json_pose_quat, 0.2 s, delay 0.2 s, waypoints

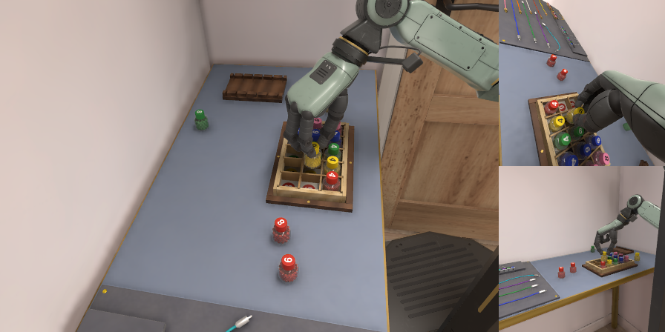R 151 396 89, -2 7 -100, -31 95 7, 13, tips 20 39 148, 31 71 149, 8 70 150, -14 52 68. Base. Camera -350 592 574, 70 -9 -71, -21 -97 -8
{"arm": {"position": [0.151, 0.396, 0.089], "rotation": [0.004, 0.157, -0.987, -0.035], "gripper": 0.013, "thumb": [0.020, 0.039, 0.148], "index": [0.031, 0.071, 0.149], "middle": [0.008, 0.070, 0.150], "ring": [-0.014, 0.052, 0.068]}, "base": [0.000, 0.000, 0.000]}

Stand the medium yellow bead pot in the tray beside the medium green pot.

{"arm": {"position": [0.150, 0.398, 0.081], "rotation": [0.000, 0.157, -0.987, -0.026], "gripper": 0.000, "thumb": [0.020, 0.048, 0.145], "index": [0.030, 0.067, 0.149], "middle": [0.007, 0.065, 0.147], "ring": [-0.014, 0.051, 0.068]}, "base": [-0.001, 0.000, 0.000]}
